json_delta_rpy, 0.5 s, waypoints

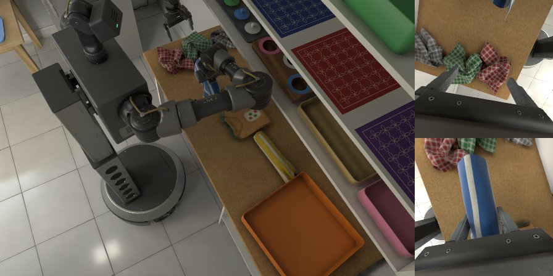R 470 -54 1010, 25 32 -91, 95 -26 17, 58. L 495 219 1049, 10 -18 -98, -99 4 -11, 110. Base. Camera -63 -752 2175, 27 35 -90, 82 -57 2

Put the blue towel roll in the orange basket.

{"right": {"position": {"x": 0.0, "y": 0.0, "z": 8.0}, "rotation": {"roll": 0.1, "pitch": -0.5, "yaw": 0.4}, "grip": 0.40}, "left": {"position": {"x": 0.0, "y": 0.0, "z": 8.0}, "rotation": {"roll": -0.6, "pitch": -0.2, "yaw": 0.1}}}
